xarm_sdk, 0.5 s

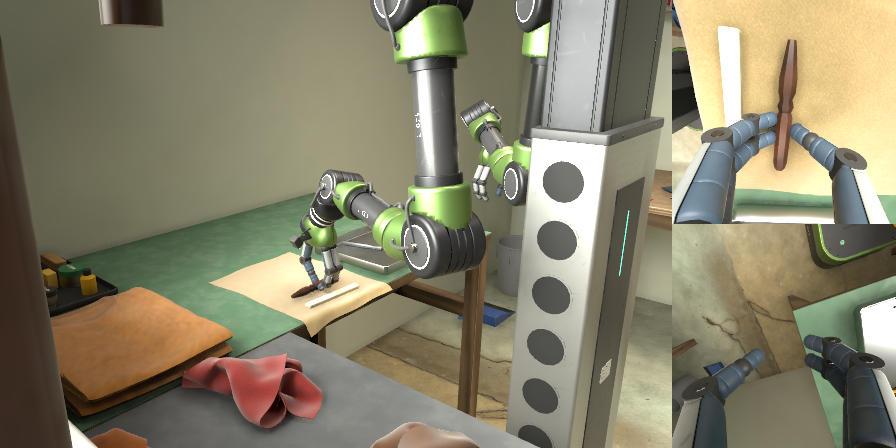R 344 -506 106, 0 -1 -100, 22 98 -1, 44, tips 0 -31 145, 12 30 147, -12 30 147. L 402 130 19, 0 0 -100, 100 0 0, 13, tips 0 14 145, 12 -15 146, -12 -15 146. Base. Camera -468 974 534, 66 -69 -30, -72 -69 -1
right.set_servo_cartesian([343.7, -505.6, 106.4, -179.7, 0.1, 167.3])
right.set_gripper_position(293)
right.move_thumb(0.0, -30.9, 145.2)
right.move_index(11.5, 29.7, 146.5)
right.move_middle(-11.5, 29.7, 146.5)
left.set_servo_cartesian([401.9, 129.6, 18.7, -179.9, 0.2, 90.0])
left.set_gripper_position(85)
left.move_thumb(0.0, 14.3, 144.9)
left.move_index(11.5, -15.4, 146.3)
left.move_middle(-11.5, -15.3, 146.2)
base.move(0.0, 0.0, 0.0)

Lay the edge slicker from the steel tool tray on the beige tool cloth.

right.set_servo_cartesian([343.5, -505.8, 106.4, -179.7, 0.1, 167.3])
right.set_gripper_position(292)
right.move_thumb(0.0, -31.2, 145.2)
right.move_index(11.5, 29.5, 146.0)
right.move_middle(-11.5, 29.5, 146.0)
left.set_servo_cartesian([401.8, 129.6, 18.8, -179.9, 0.2, 90.1])
left.set_gripper_position(165)
left.move_thumb(0.0, 21.8, 145.1)
left.move_index(11.5, -21.6, 146.4)
left.move_middle(-11.5, -21.6, 146.3)
base.move(0.1, 0.0, 0.0)
